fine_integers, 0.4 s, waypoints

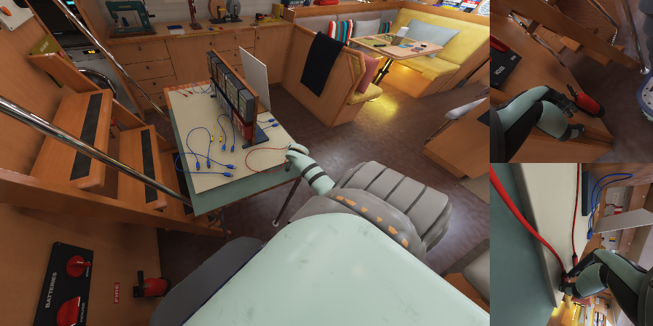R 318 -619 844, -19 -65 -74, 96 -28 0, 2, tips 14 29 105, 13 50 106, 5 37 55. L 133 341 610, 0 0 -100, -98 17 0, 22, tips 12 -22 104, 18 -57 105, 4 -57 105. Base. Head -39 51. Camera 65 -48 1475, 46 -40 -79, -63 -77 2
31816,-61940,84402,20674,15491,-8019,201,1366,2884,10496,1295,4982,10649,547,3708,5488,13334,34088,60966,-20197,24057,-48,2242,1231,-2182,10422,1770,-5680,10505,351,-5689,10548,0,0,0,-6862,8900

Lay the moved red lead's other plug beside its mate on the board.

31796,-61967,84384,20672,15490,-8012,416,1368,2672,10479,1293,5094,10654,548,3712,5416,13347,34085,60967,-20199,24061,-41,2285,1239,-2171,10423,1768,-5756,10529,353,-5690,10552,-7,1,1,-6892,8893
